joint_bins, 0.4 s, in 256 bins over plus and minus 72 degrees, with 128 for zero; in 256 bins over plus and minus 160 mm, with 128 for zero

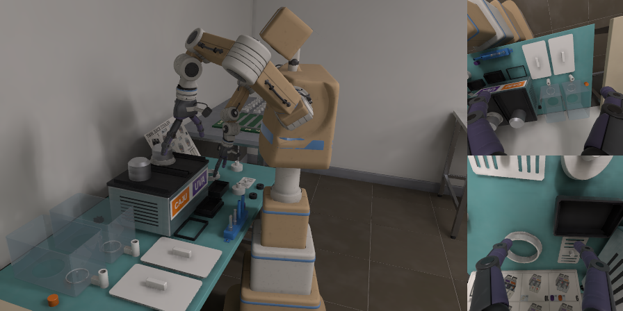R joints 73 57 -122 108 -38 -35 56, 318 -380 81, 24 -7 -97, 26 97 0, 105, tips 0 -64 148, 0 58 150. L joints 145 47 -120 113 -84 34 35, 348 330 471, 7 -4 -100, 42 91 0, 126, tips 0 94 133, 0 -94 134. Torso joints 586. Base. Camera 123 1386 868, 7 -93 -37, -100 -8 3

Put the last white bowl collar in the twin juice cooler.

130 132 131 99 133 153 106 250 128 128 128 128 128 128 128 128 128 128 128 128 128 255 128 128 128 128 128 128 128 128 128 128
